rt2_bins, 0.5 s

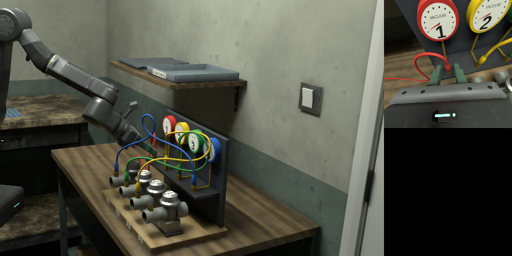R 652 83 168, 71 37 -60, 47 -88 0, 31. Base. Camera 954 -1321 648, -12 96 -27, 99 13 5

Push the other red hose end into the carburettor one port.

0 117 122 138 128 128 128 184 128 128 128
